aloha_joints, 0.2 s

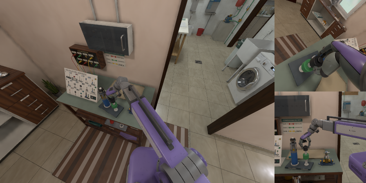R joints -34 92 89 32 -73 -64, 504 429 201, 1 0 -100, -5 100 0, 39, tips 16 19 122, 24 73 123, 6 73 123, -8 31 77, -18 32 69. Torso joints 661. Base. Head 4 49. Camera 34 178 863, 65 4 -76, 7 -100 0
[-0.591, 1.598, 0.089, 0.567, -1.272, -1.114, 0.42, 0.016, 0.019, 0.122, 0.024, 0.073, 0.123, 0.006, 0.073, 0.123, -0.008, 0.031, 0.077, -0.018, 0.032, 0.069, 0.661, 0.000, 0.000, 0.000, 0.068, 0.856]

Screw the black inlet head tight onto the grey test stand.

[-0.607, 1.598, 0.074, 0.508, -1.185, -0.950, 0.21, 0.016, 0.031, 0.119, 0.023, 0.069, 0.122, 0.006, 0.069, 0.121, -0.008, 0.030, 0.074, -0.017, 0.031, 0.066, 0.661, 0.000, 0.000, 0.000, 0.067, 0.856]
